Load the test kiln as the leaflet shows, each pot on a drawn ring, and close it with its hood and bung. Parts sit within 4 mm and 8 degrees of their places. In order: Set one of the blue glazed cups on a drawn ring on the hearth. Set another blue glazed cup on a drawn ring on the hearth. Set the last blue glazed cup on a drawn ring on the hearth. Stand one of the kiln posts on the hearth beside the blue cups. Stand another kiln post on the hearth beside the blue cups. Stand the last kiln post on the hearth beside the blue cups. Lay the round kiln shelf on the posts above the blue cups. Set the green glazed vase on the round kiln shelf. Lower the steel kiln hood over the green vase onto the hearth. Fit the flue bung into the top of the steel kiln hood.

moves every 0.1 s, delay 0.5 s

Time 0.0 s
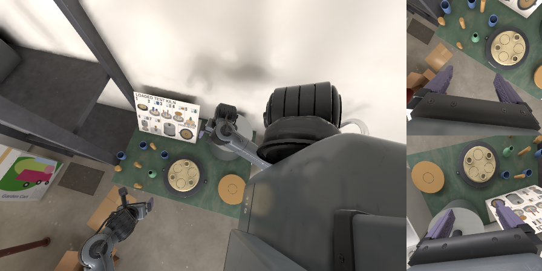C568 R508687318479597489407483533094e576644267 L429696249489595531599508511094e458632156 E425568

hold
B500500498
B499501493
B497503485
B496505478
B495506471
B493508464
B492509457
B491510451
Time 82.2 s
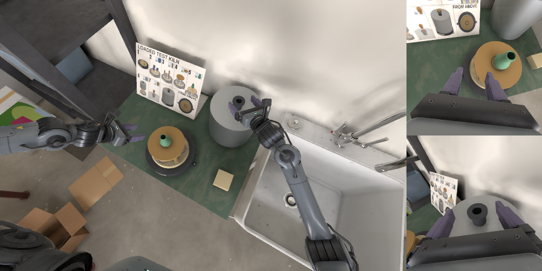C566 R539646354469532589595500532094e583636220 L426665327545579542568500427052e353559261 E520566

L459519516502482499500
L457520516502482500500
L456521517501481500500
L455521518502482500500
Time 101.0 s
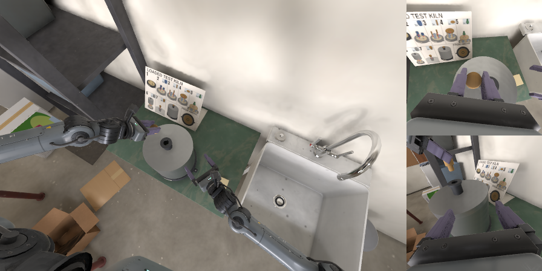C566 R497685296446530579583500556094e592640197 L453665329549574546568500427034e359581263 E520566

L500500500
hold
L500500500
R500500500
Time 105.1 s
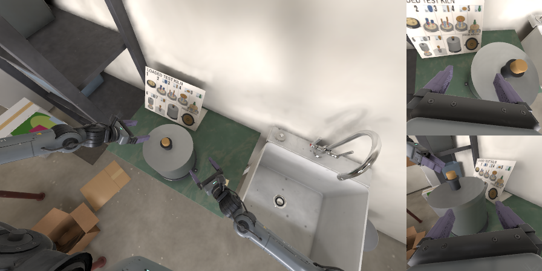C566 R499687295446530579583500556094e593640196 L430675334550573546568500427094e357573260 E520566

hold
hold
hold
hold
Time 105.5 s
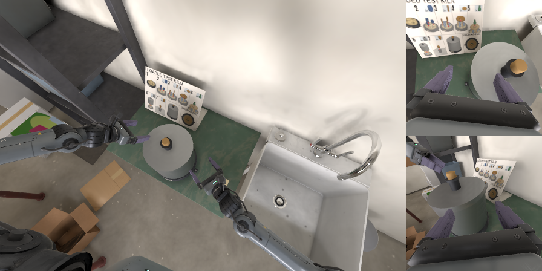C566 R499687295446530579583500556094e593640196 L430675334550573546568500427094e357573260 E520566

hold
hold
hold
hold
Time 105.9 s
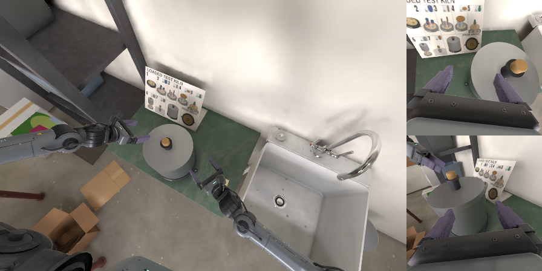C566 R499687295446530579583500556094e593640196 L430675334550573546568500427094e357573260 E520566

done
